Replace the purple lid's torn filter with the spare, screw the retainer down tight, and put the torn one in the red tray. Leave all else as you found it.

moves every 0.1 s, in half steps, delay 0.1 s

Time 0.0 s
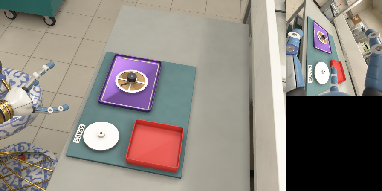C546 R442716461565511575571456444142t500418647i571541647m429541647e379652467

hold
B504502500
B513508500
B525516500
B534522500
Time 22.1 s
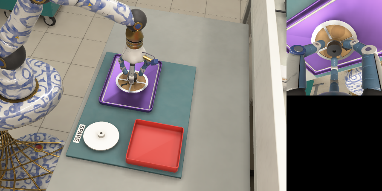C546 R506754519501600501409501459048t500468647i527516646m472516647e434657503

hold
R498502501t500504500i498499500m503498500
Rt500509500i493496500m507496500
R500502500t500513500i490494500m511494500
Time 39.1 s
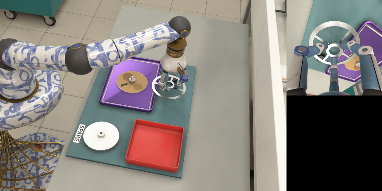C546 R542749501499600501402499519033t500476646i521513646m478512646e466701477

R515556493498506496500i481487490m521490490e506532489
R504540498
R500524500
R500512500
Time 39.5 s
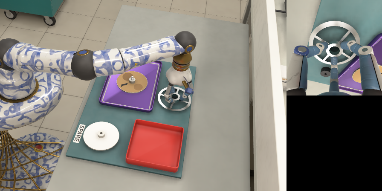C546 R547760499500600501402500522033t500476646i522512646m478513646e468708477

hold
R500504500501500502500
hold
hold
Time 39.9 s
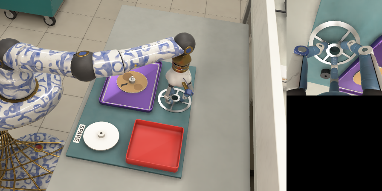C546 R547761499501600501402501522033t500476646i522512646m478513646e468708477

Rt500512496i485491493m515492493
R500500500t500504499i495497498m505497498
R500496500t500499500i501500500m499500500
R500488500t500499500i501500500m499501500
R498464501t500498500i501500500m499501500
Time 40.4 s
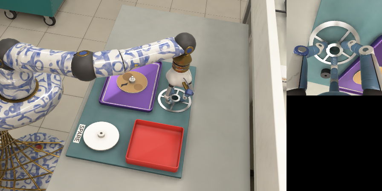C546 R547761498501600501402500522036t500475647i523513647m477513646e468708477

R495442502t500498500i501501500m499501500
R474436514t500494500i505503500m495503500
R447444528t500494500i505503500
R423464537e455466448
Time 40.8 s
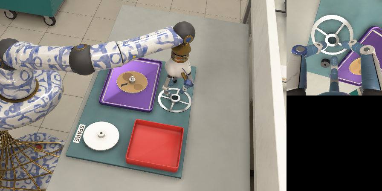C546 R543750501501600501402501522043t500471647i526514647m474515646e467703478

R410488543e452476443
R405498547t500499500i501501500e450478448
R401500549e454478457
R405502547e458480466
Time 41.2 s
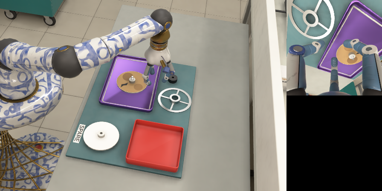C546 R524746510501600500402501522049t500467647i529516647m472517646e457696467

R411506545501500502500e466484474
R431516536
R452524524
R476518511
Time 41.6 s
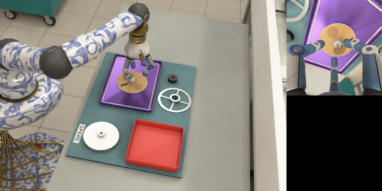C546 R508749518502600500402501522050t500467647i529516647m472517646e449692461

hold
hold
hold
R501516502t500505500i496498500m504498500
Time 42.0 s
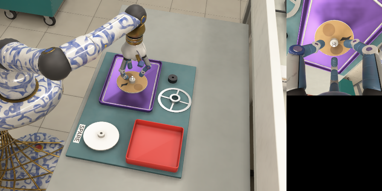C546 R506750519501600501402500522050t500467647i529516647m472517646e448693460

R501530502
R503538501t500505500i496498500m504498500
R500536500498500501500t500505500i496498500m504497500
R500526500t500505500i496498500
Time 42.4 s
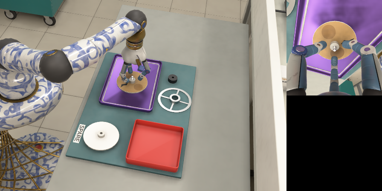C546 R506756519500600501403500522041t500472647i525514647m475515646e449694460

R500512500t500505500i496498500m504497500
R500504500t500505500i496498500m504498500
R500502500t500505500i496498500m504498500
Rt500505500i496497500m504498500
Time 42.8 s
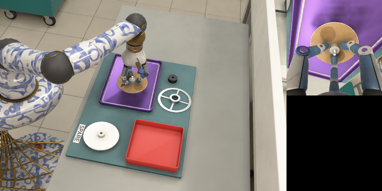C546 R506759519500600500402500522030t500479647i521512647m480512646e450695460

Rt500505500i496497500m504498500
Rt500505500i496497500m504498500
Rt500500499i495498500m504498500
Rt500501499i498499499m501499499
R500498500t500507497i491495495m508495496
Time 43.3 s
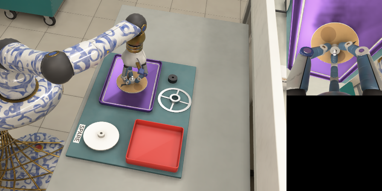C546 R506759519500600500402500522021t500482647i517510647m484510647e450696460

R500494500t500514494i484491490m515491491
R500486500t500517492i480489488m520489488
R500470500e499494503
R498454501
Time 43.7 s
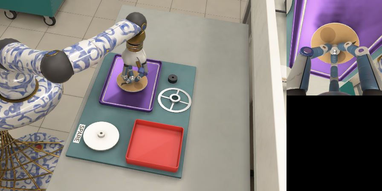C546 R506757519500600500402500522018t500485646i516508646m484509646e450695460

R498446501
R498450501
R500468500
hold
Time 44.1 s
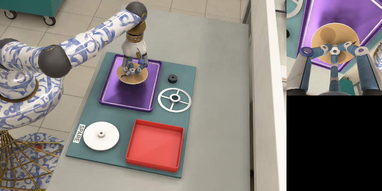C546 R506747519500600500402500522017t500485646i516508646m484509646e449691461

hold
hold
R506500480500504500500
R512500455500508500500
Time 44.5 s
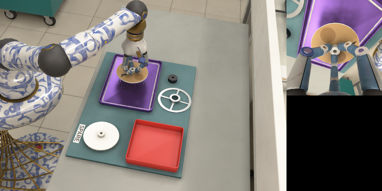C546 R506747519500600500403500522017t500485646i516508646m484509646e448691462

R517500431500510500500e481512473
R520500414502510499500e477516469
R524500403502510499500e475516470
R524498399500512500500e477514473
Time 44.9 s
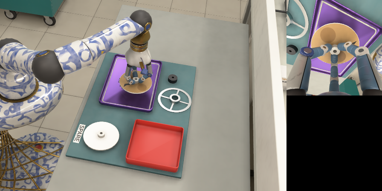C546 R510747503500600501404500529017t500485646i516508646m484509646e445693457

R525500401500512500500i480491489m520488488e481512478
R525500401499510498500e485510482
R524498399497510499500e489512485
R524498399499510498500e495512489
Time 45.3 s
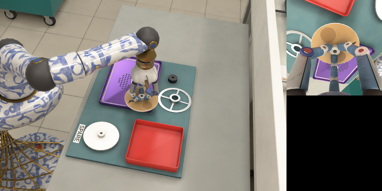C546 R516746482501600502407500537017t500485646i515508646m484509646e440696452

R526500398499510498500e499514492
R524500399499510498500e505514496
R526500398499512498500e512514501
R526504403499512498500e518516505
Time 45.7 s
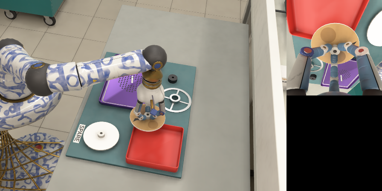C546 R521747460501600502410500544017t500485646i515509646m484509646e440699450

R523524415497510499500e519522502
R519544434497510499500e514528498
R511556462499510498500e504530489
R504554489499510498500
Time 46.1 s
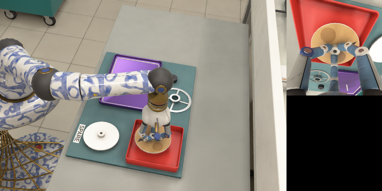C546 R525753444502600502414500551017t500485646i515509646m484509646e444704450

R500540500
R500526500
R500512500
hold
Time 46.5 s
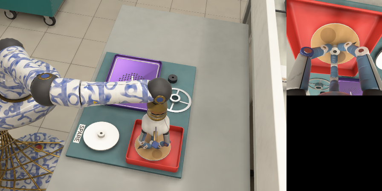C546 R526760443503600502416501554017t500485646i515508645m484509646e443707448

Ri481492490m520490488
hold
Rt500511495i485494493m516492492
R501504502t500504499i495498498m506497498
R501500502t500499500i501500500m499500500
R500496500t500499500i501500500m499500500
R500490500t500498500i501501500m499500500
R501466502t500498500i501501500m498501500
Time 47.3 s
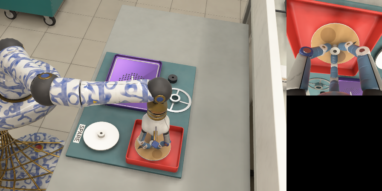C546 R526759443503600502416501554022t500483646i517509646m482510647e443707448

R495444502t500493500i505503500m495503500
R468440506t500487500i510506500m490506500e473470493
R439450510t500486500i510506500m490506500e440472474
R414470515m494504500e415474462
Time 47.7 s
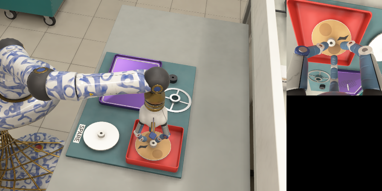C546 R521749444503600501416502554037t500474647i523513646m476514647e441702449

R403490518e403478461
R396498518e400484464
R396502518e399488471
R401502519e405490479
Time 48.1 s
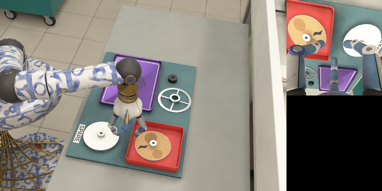C546 R501746448503600501416502554049t500467646i528516646m472516647e421697441

R405506519e412494485
R427514513e431502489
R450522510e452508491
R474516505
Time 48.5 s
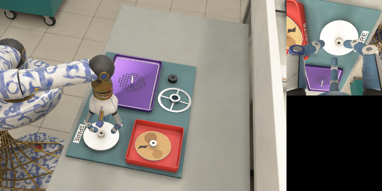C546 R484748451503600501416502554049t500467646i528516646m472516647e403696438

hold
hold
hold
R502514499t500505500i497498500m504498500
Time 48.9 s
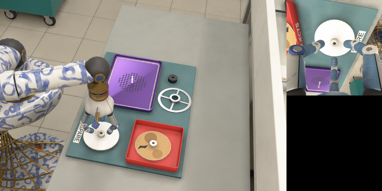C546 R482750451503600502416501554049t500467646i528516646m472516647e400697437

R502528499498500501500
R502534499t500505500i497498500m504498500
R500532500499500503500t500505500i497498500m504497500
R500524500499500503500t500505500i497498500m504497500
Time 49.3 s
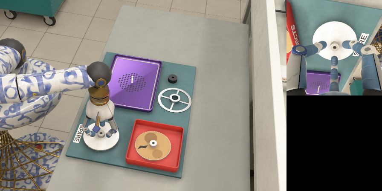C546 R482755451502600501416501554041t500472646i525515646m476514647e400698436

R501514502t500505500i497498500m504497500
R501506502t500505500i497498500m504498500
R500502500t500505500i497498500m504498500
Rt500505500i497498500m504498500
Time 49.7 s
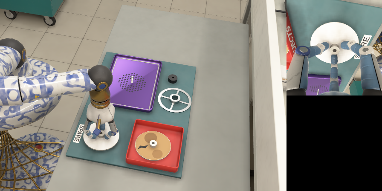C546 R482758451501600501416500554030t500479646i522512646m480511647e401699436

Rt500505500i497498500m504498500
Rt500505500i497498500m504498500
Rt500505500i496498500m505497500
Rt500499500m500500499
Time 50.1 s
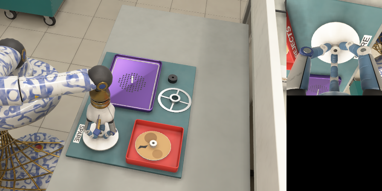C546 R482758451501600501416500554021t500484647i519510646m484510647e401699436

R500498500t500503498i496498498m505497497
R500494500t500510495i489494494m512493493
R500486500t500515493i484491491m518489490
R500472500t500512495i487493494m515492493
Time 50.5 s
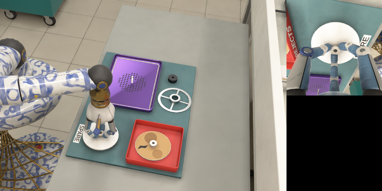C546 R482757451501600501416500554018t500485646i517510646m485509646e401699436

R500460500t500510495i487493494m514492493e502488505
R500454500e503486507
R500454500i487492493e504482509
R498470501e502488505
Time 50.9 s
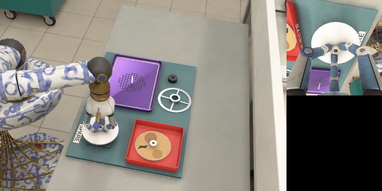C546 R482749451501600501416501554018t500486646i517510646m485508646e401696437

hold
hold
hold
R508500523
R519498546
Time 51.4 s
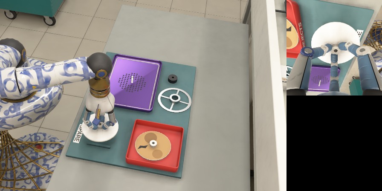C546 R482747451501600501416501554018t500486646i518509646m486508646e401695438

R528498571
R531498583
R533498593e557486518
R537498595t500511495i485493492m515492492e563488522
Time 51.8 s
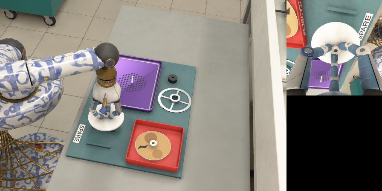C546 R487746464501600500416500554018t500486646i518509646m486508646e409692441

R537498595t500512494i484492491m516492491e565486528
R535498596i483492491m517491491e565484532
R534498594501500502500t500514493i482490490m519490489e567486536
R535498596e568488539
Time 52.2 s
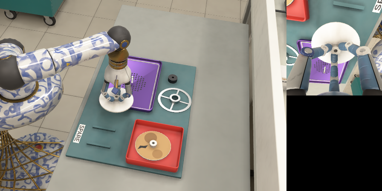C546 R494746485500600500416500554017t500486646i517509646m486508646e422688446

R537498595t500514492i481490489m520490488e566490545
R536498594e563492546
R534500590e561496547
R530506581e553500544
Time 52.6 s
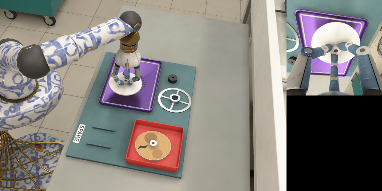C546 R502746505499600500416499554017t500487646i517510646m486508646e437686456

R522514563t500511495i483491491m517491491
R514518540t500509496i486493493m514493493
R506512519
hold
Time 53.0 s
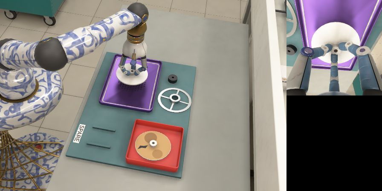C546 R507748519499600500416499554017t500486646i517510646m486508646e447686464

hold
R499500498
R500502500502500499500
R500506500
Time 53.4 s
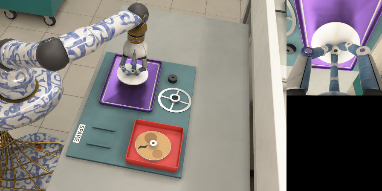C546 R507749519499600501416499554018t500486646i517510646m486509646e447687464

R501510497502500499500
R501514497
R499516498
R500518500
